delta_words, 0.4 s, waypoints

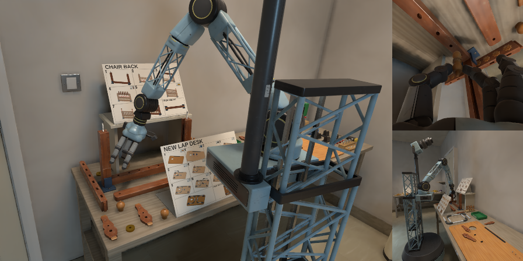R -296 576 1138, -34 94 0, -16 -6 -99, 18, tips 0 -22 175, 30 95 176, 0 19 177, -30 95 176. Base. Camera 1469, 2 35 93, 100 -6 0

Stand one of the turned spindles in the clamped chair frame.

R left 37 down 20 near 11 ccw 2 close 14t500511496i500500500m500484494r500500500
